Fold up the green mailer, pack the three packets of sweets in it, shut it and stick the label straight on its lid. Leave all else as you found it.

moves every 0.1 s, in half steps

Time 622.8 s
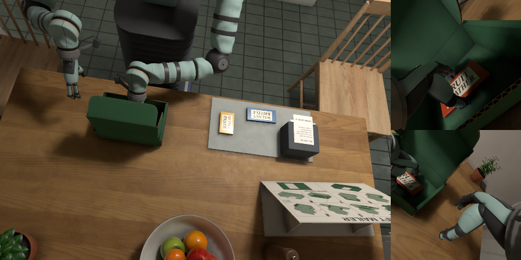C568 R430707364501600508489508401068t513499604i518580606m503579605e386698429 L473737346500600500511500599057t513495604i518426605m503426605e547698394

Lt500502500i500497500m500497500
Lt500503500i500497500m500497500
Li500499500m500499500
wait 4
L503498502
L505498503
hold
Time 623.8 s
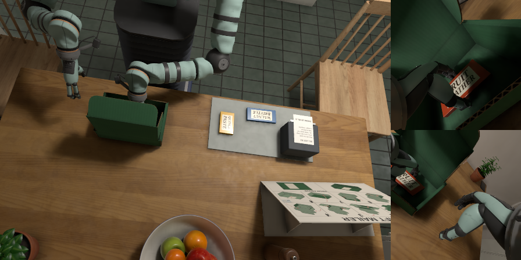C568 R430707364501600508489508401068t513499604i518580606m503579605e386698429 L473737346500600500511500599062t513498604i518423605m503423605e547698395

hold
hold
L502468501t500503500i500497500m500496500
L502436504
L502414508e491492492
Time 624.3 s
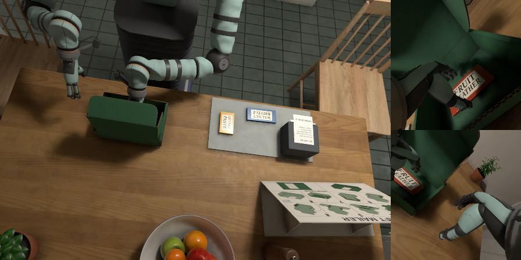C568 R430707364501600508489508401068t513499604i518580606m503579605e386698429 L474728346500600500511500599067t513500604i518421605m503420605e547698394

L508406517m500499500e494488487
L535428534e519502503
L568460545e547520523
L592480541e570524535
L605488533e584516536
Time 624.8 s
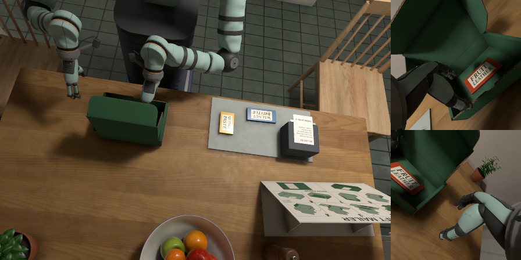C568 R430707364501600508489508401068t513499604i518580606m503579605e386698429 L489715356499600499511501599068t513501604i518420605m503420605e556700398

L608494521e593502533
L608498509e597490530
L608498504e600480532
L607498503
L607498503501502498500
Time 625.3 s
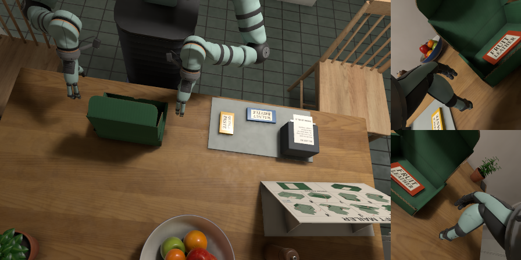C568 R430707364501600508489508401068t513499604i518580606m503579605e386698429 L519714358499600500511500599068t513501604i518420605m503420605e583697408

L606498505
L604498507
L604500507
L604500507
L604500507
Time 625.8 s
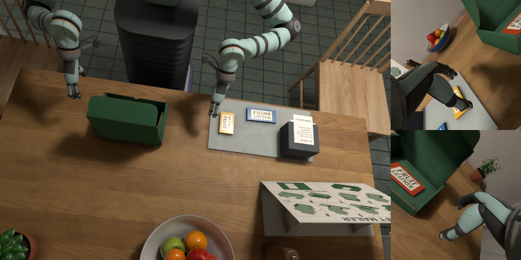C568 R430707364501600508489508401068t513499604i518580606m503579605e386698429 L548715359500600500512500599068t513501604i518420605m503420605e608684425

L603502506
L603504506498500499500
L602504507
L602502507
L603504508
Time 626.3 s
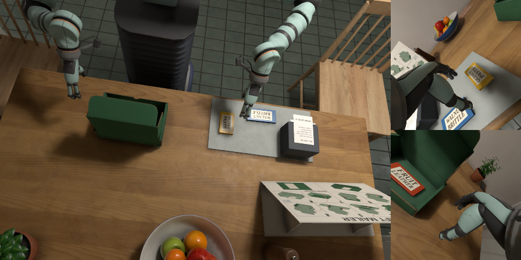C568 R430707364501600508489508401068t513499604i518580606m503579605e386698429 L577716360500600500512500599068t513501604i518420605m503420605e620666444

L603506508e513458546
L602506507e509466539
L595504508e506468528
L558502506e503482514
L518498502e501496503
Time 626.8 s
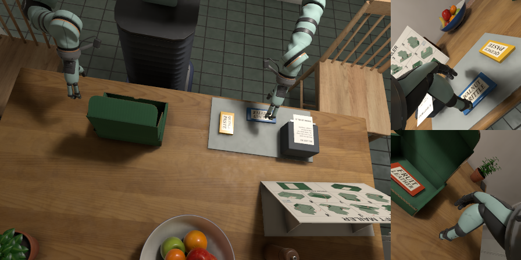C568 R430707364501600508489508401068t513499604i518580606m503579605e386698429 L599718362499600500512500599068t513501604i518420605m503420605e623656453

hold
hold
hold
hold
L498498503500502500500
L496498502
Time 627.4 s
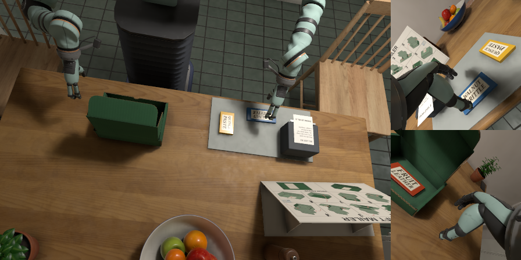C568 R430707364501600508489508401068t513499604i518580606m503579605e386698429 L599718362500600500513500599068t513501604i518420605m503420605e623656453

L496496502
hold
hold
hold
L501544498500490500500t500499500i500501500m500502500
L502586494500484500500t500497500i500503500m500503500
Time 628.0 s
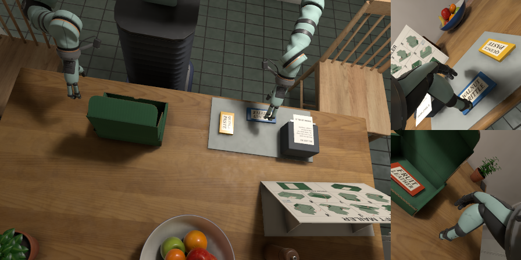C568 R430707364501600508489508401068t513499604i518580606m503579605e386698429 L599722361500600500510500600068t513501604i518421605m503420605e622659453

L496578495500490500500t500495500m500501500
L496554500t500489501i500507501m500503500
L498526503t499499500i500501500m500502500
L498506503
hold
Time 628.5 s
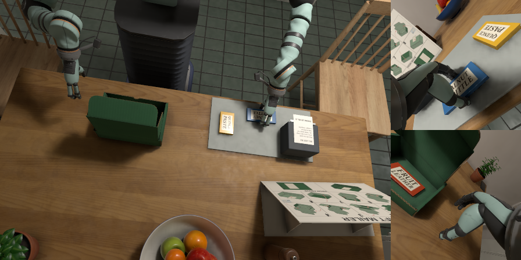C568 R430707364501600508489508401068t513499604i518580606m503579605e386698429 L599736361500600500505500600059t513495604i518425605m503424605e619670452

Lt500497500i500502500m500503500
Lt500494500i500505500m500505500
Li500505500m500505500
L499496502i500504500m500505500
Lt500493500i500504500m500501500
Lt501486499i499508500m500503500
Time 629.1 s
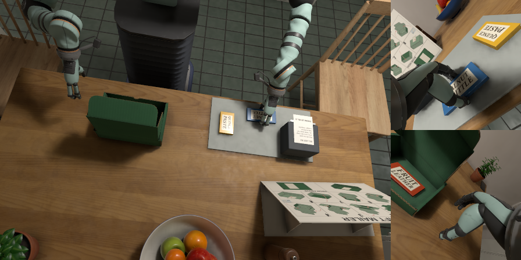C568 R430707364501600508489508401068t513499604i518580606m503579605e386698429 L599736361500600500505500600051t513492604i518428605m504428605e619670452

Lt501480497i499512499m500505499
hold
Lt501481497i500514499m500508499
Lt501483498i500513499m500507499
Lt501485498i500511499m500506499
Lt501487499i500509500m500505500
Lt500489500i500508500m500504500
Lt500491500i500507500
L502494501
Lt501486498i500509499m500505499
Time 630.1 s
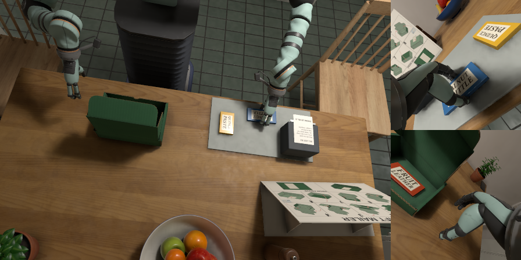C568 R430707364501600508489508401068t513499604i518580606m503579605e386698429 L599736361500600500505500600051t512492605i518429605m503428605e619670452

L499496502t501480497i499513499m500507499
Lt501479497
Lt501481497
L499482502t501484498i500510499m500505499
L499456502t501485498
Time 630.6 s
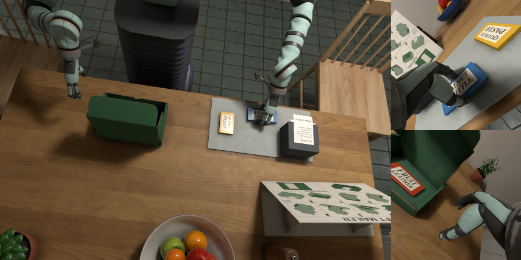C568 R430707364501600508489508401068t513499604i518580606m503579605e386698429 L599733361500600500505500600050t513491604i518429605m503428605e619669452

L478438501t501487499i500509500
L443428500i500508500m500504500e506484490
L418436498t501488499
L408458499t500487499
L402472498500502500500t501486498i500509499m500505499
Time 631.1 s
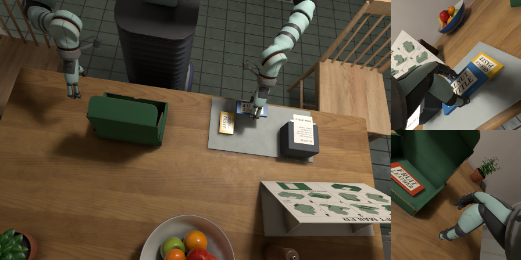C568 R430707364501600508489508401068t513499604i518580606m503579605e386698429 L580719360500600500505500600050t512491605i518429605m503428605e620666448

L401480496t501485498i500510499
L400484498500502500500
L395484498t501486499i500509500
L393486497t501487499i500508500
L392488498t500488499m500504500
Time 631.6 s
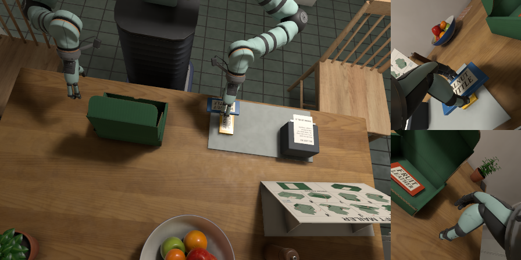C568 R430707364501600508489508401068t513499604i518580606m503579605e386698429 L552716358501600500506500600050t513491604i518429605m503428605e613679431

L392488498501502503500e433562430
L391490497499504502500t501487499
L391492497
L392494498500502500500
L394494499
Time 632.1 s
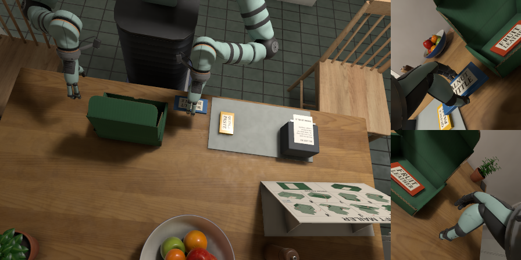C568 R430707364501600508489508401068t513499604i518580606m503579605e386698429 L522714357501600500508500600050t513491604i518429605m503428605e591694412

L394496499
L395498502502502501500
L395498502
L396498496499502502500e406506465
L398498490e412494463
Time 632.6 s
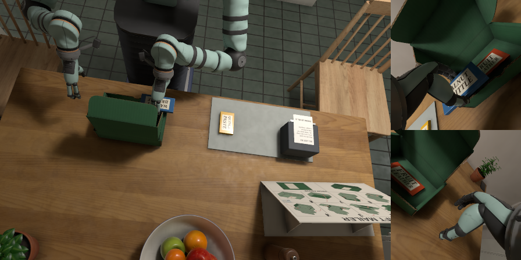C568 R430707364501600508489508401068t513499604i518580606m503579605e386698429 L492715356501600500509500600050t513491604i518429605m503428606e562701400

L401502478499502502500e417482462
L404508461e424470459
L428530457e450470466
L465562466e487484480
L492572479e507496493
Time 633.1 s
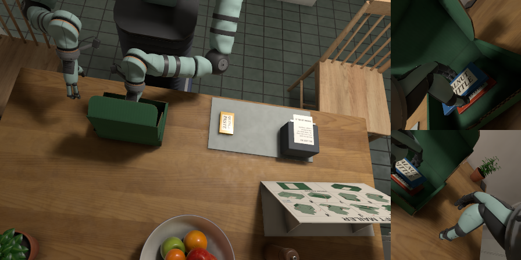C568 R430708364501600508489508401068t513499604i518580606m503579605e386698429 L473725347501600500510499600050t513491604i518429605m503428606e545695392

L504562490t501486499i499509499m500505499
L506542499
L506524502
L504510500
hold
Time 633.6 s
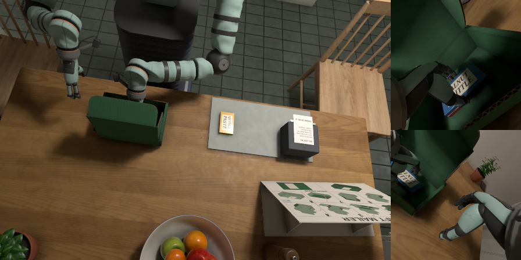C568 R430707364501600508489508401068t513499604i518580606m503579605e386698429 L473734346500600500510500599050t513492605i518429605m503428605e547696393

Lt500493500i500504500m500502500
Lt500499500i500500501m500500501
Lt500501500i500499500m500499500
Lt500501500i500499500m500498500
Lt500502500i500498500
Lt500502500i500497500m500497500
Lt500502500m500499500
L502498501t500502500i500499500
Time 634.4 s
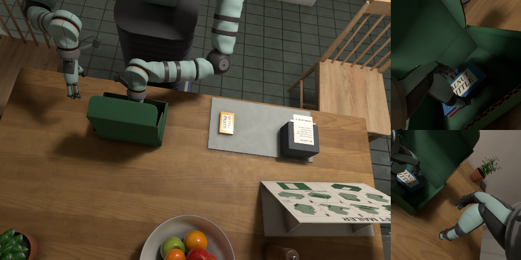C568 R430707364501600508489508401068t513499604i518580606m503579605e386698429 L473734346500600500510500599058t512495605i518425605m503425606e547696393

hold
Li500501500
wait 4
L503498502
hold
hold
hold
L501470503500502500500t500504500i500496500m500496500
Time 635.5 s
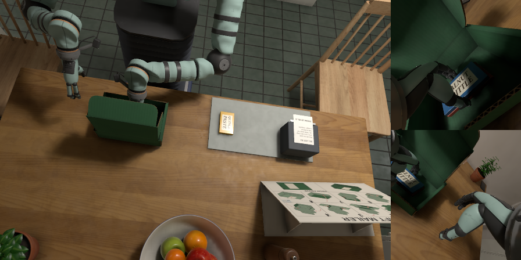C568 R430707364501600508489508401068t513499604i518580606m503579605e386698429 L473734346500600500510500599058t512496605i518425605m503425606e547696393

L501440506
L504424512500504500500t500503500i500497500e499490490
L515420521498510499500e511490490
L546440536498526499500
L577466546500540500500t500503500i500497500m500497500
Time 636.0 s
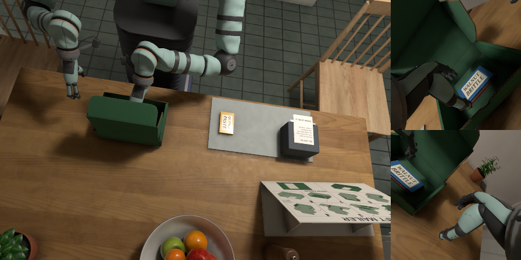C568 R430707364502600508489508401068t513499604i518580606m503579605e386698429 L480716352500600499525501597066t512500605i518422606m503421606e553695392

L598482540503546499500
L602490529503546499500
L603496520501548498500
L602498510501548498500
L602496503503548499500
